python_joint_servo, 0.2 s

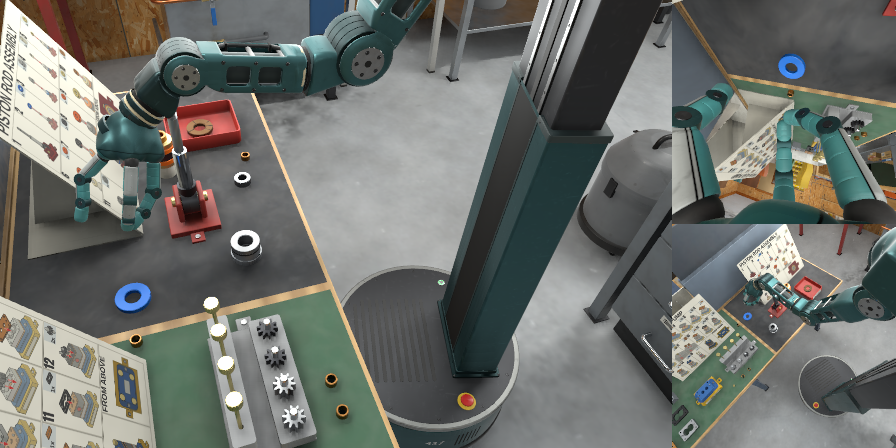R joints -17 27 74 5 -50 -139, 604 245 993, 11 56 -82, -98 22 2, 43, tips 0 -73 152, 7 4 152, -7 4 152. Torso joints 825. Camera 340 833 1609, -6 -68 -73, -100 4 4
arm.servo_j([-0.296, 0.466, 1.287, 0.093, -0.877, -2.420])
arm.gripper.move(0.043)
arm.move_thumb(0.000, -0.073, 0.152)
arm.move_index(0.007, 0.004, 0.152)
arm.move_middle(-0.007, 0.004, 0.152)
torso.move(0.825)

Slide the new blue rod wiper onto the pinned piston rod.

arm.servo_j([-0.366, 0.462, 1.189, 0.023, -0.767, -2.330])
arm.gripper.move(0.040)
arm.move_thumb(0.000, -0.074, 0.152)
arm.move_index(0.006, 0.003, 0.151)
arm.move_middle(-0.005, 0.003, 0.151)
